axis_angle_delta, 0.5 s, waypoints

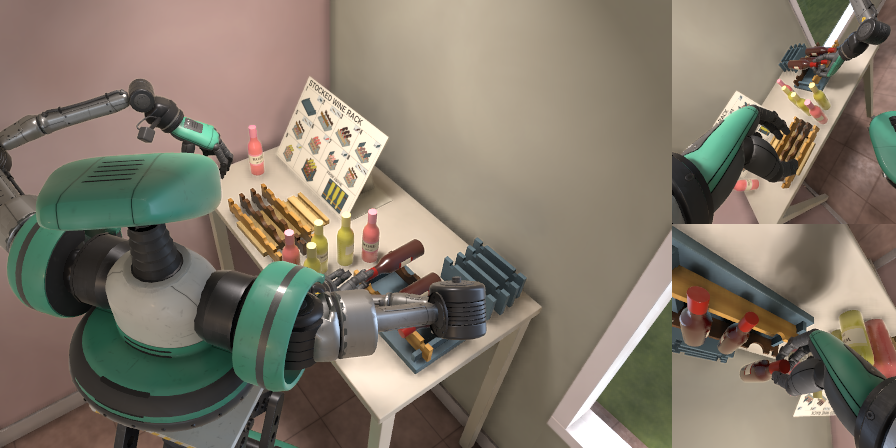R 381 -240 140, 85 -52 9, 24 22 -95, 12, tips 20 37 124, 25 68 125, 3 61 123, -10 41 66, -21 39 60. L 394 152 331, 1 1 -100, -41 91 0, 41, tips 15 -19 124, 24 -75 125, 6 -75 125, -10 -40 66, -22 -39 59. Base. Camera -398 -434 1093, 67 23 -70, 33 -94 1

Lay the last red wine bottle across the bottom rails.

right position: 0.1 0.0 -2.1; rotation: -0.15 0.65 -0.74 0.8; gripper: 0.0; thumb: 0.1 2.7 -1.3; index: -0.3 -1.7 -0.5; middle: 0.2 -1.0 -0.6; ring: 0.0 0.0 0.0; little: 0.0 0.0 0.0
left position: 0.0 0.0 0.0; gripper: 4.1; thumb: 0.0 0.0 0.0; index: 0.0 -0.1 0.0; middle: 0.0 0.0 0.0; ring: 0.0 0.0 0.0; little: 0.0 0.0 0.0
base: 0.0 0.0 0.0
